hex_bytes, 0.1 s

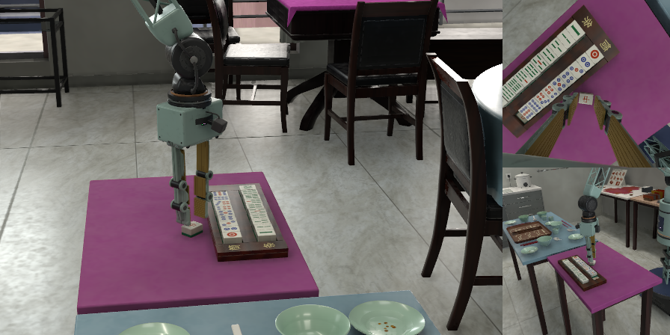R -127 679 1623, 0 100 0, -64 0 -77, 43. Base. Camera 736, 0 34 94, 100 0 0

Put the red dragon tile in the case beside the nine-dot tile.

8017FA841800800800C21800800800
